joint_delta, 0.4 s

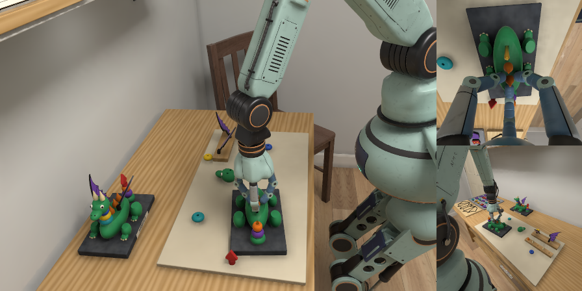R joints -36 34 113 -7 29 -112, 336 271 88, -3 -1 -100, -90 43 3, 17, tips 0 -15 145, 15 9 146, -14 9 146. Torso joints 281. Base. Camera 243 934 684, 22 -81 -54, -98 -20 -8

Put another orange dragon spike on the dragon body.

R500480502504518498506t500495501i501501500m497501501 B500500500
